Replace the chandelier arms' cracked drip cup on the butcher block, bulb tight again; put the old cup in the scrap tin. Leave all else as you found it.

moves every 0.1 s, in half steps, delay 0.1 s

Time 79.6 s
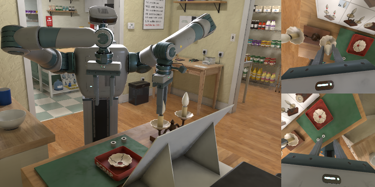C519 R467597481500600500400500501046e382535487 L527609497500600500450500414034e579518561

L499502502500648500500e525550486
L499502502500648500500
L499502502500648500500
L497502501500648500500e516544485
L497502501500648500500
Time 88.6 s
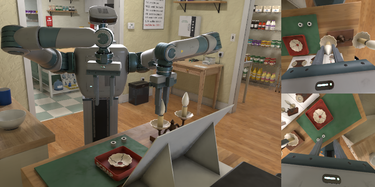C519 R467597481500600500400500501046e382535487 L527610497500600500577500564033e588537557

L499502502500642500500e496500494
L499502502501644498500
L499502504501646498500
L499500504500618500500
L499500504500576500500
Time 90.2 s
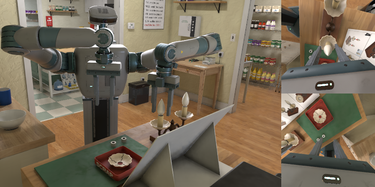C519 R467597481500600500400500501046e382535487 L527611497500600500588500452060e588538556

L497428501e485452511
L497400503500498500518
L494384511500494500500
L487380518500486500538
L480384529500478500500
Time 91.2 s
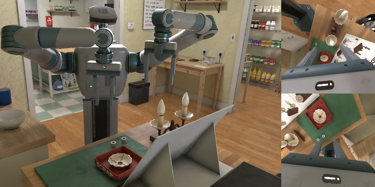C519 R467597481500600500400500501046e382535487 L522576504500600499596500472100e582519565

L495524509
hold
L497510503
hold
hold
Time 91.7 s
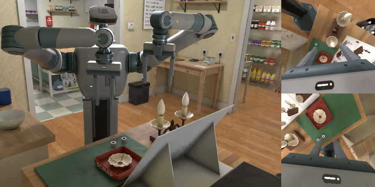C519 R467597481500600500400500501046e382535487 L521579506500600500597500476100e582518565

hold
hold
hold
hold
hold
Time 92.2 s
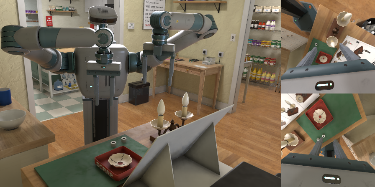C519 R467597481500600500400500501046e382535487 L521579506500600500597500476100e582518565

hold
hold
hold
hold
hold
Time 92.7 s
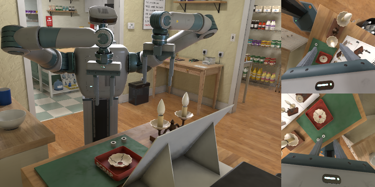C519 R467597481500600500400500501046e382535487 L521579506500600500597500476100e582518565

done
